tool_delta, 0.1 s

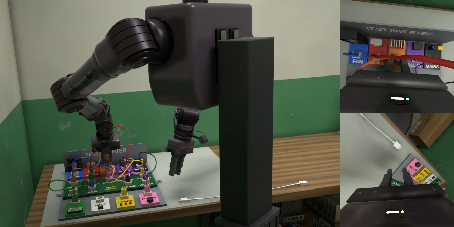R -6 509 1253, -25 96 -11, -53 -23 -82, 30. L -289 530 1477, -10 88 46, 98 0 21, 17. Base. Camera 1442, -1 23 97, 100 5 0

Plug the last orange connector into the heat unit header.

R500500500500500500500 L500500500500500500483 B500500500
